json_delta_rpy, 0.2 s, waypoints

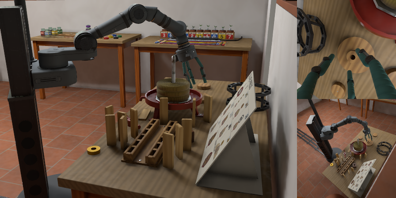R 774 -111 92, 27 -21 -94, -90 -40 -17, 78. Base. Camera 12 -1556 556, 30 90 -32, 95 -33 -2

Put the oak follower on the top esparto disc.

{"arm": {"position": {"x": 0.0, "y": 0.0, "z": -1.0}, "rotation": {"roll": 0.0, "pitch": 0.1, "yaw": 0.1}}, "base": {"forward": -0.1, "left": 0.1, "turn_left": 0.0}}
